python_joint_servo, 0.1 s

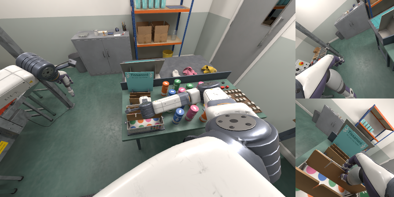R joints 49 52 -85 122 5 -89 99, 493 -239 150, 19 -12 -97, 89 -39 22, 3, tips 14 38 125, 23 56 126, 7 56 126, -10 43 56, -22 42 51. L joints 87 28 -83 81 -124 74 -124, 692 107 350, 0 0 -100, -100 0 0, 96, tips 15 12 123, 21 -106 124, 4 -106 125, -13 -107 122, -28 -104 102. Torso joints 828. Base. Camera 116 -42 736, 55 -35 -76, -53 -85 0
right.servo_j([0.863, 0.909, -1.485, 2.123, 0.087, -1.558, 1.735])
right.gripper.move(0.003)
right.move_thumb(0.014, 0.038, 0.125)
right.move_index(0.023, 0.056, 0.126)
right.move_middle(0.007, 0.056, 0.126)
right.move_ring(-0.010, 0.043, 0.056)
right.move_little(-0.022, 0.042, 0.051)
left.servo_j([1.519, 0.483, -1.441, 1.415, -2.158, 1.286, -2.164])
left.gripper.move(0.096)
left.move_thumb(0.015, 0.012, 0.123)
left.move_index(0.021, -0.106, 0.124)
left.move_middle(0.004, -0.106, 0.125)
left.move_ring(-0.013, -0.107, 0.122)
left.move_little(-0.028, -0.104, 0.102)
torso.move(0.828)
base.move(0.000, 0.000, 0.000)

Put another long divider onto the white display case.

right.servo_j([0.928, 0.942, -1.489, 2.182, 0.145, -1.568, 1.693])
right.gripper.move(0.036)
right.move_thumb(0.015, 0.016, 0.124)
right.move_index(0.023, 0.073, 0.125)
right.move_middle(0.007, 0.076, 0.125)
right.move_ring(-0.010, 0.039, 0.060)
right.move_little(-0.021, 0.039, 0.054)
left.servo_j([1.520, 0.483, -1.441, 1.416, -2.158, 1.286, -2.163])
